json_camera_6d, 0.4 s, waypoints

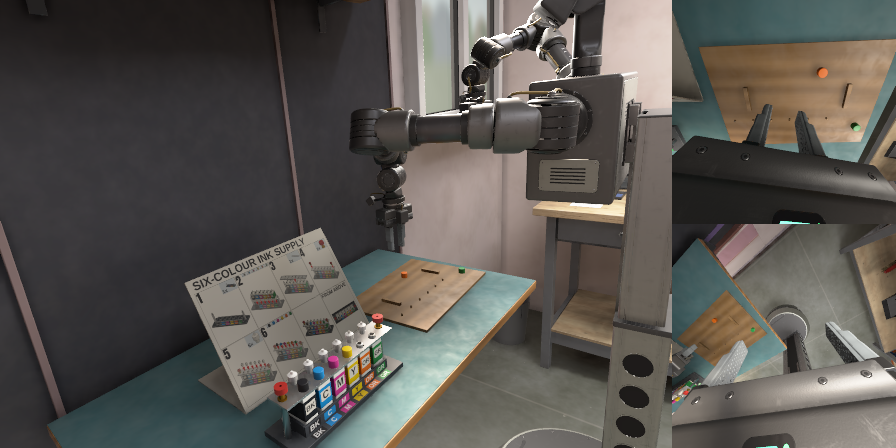R 496 -308 1488, 10 95 29, 89 -22 41, 110. L 187 63 1300, 10 96 28, 81 -24 54, 33. Base. Camera 606, -10 -95 -28
{"right": {"position": [0.496, -0.308, 1.488], "rotation": [-0.453, -0.212, 0.866, 0.885, -0.219, 0.410], "gripper": 0.110}, "left": {"position": [0.187, 0.063, 1.300], "rotation": [-0.584, -0.166, 0.795, 0.805, -0.242, 0.541], "gripper": 0.033}, "base": [0.000, 0.000, 0.000]}

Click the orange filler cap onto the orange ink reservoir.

{"right": {"position": [0.496, -0.308, 1.487], "rotation": [-0.453, -0.212, 0.866, 0.885, -0.219, 0.410], "gripper": 0.110}, "left": {"position": [0.222, 0.102, 1.396], "rotation": [-0.550, -0.186, 0.814, 0.829, -0.241, 0.504], "gripper": 0.033}, "base": [0.000, 0.000, 0.000]}
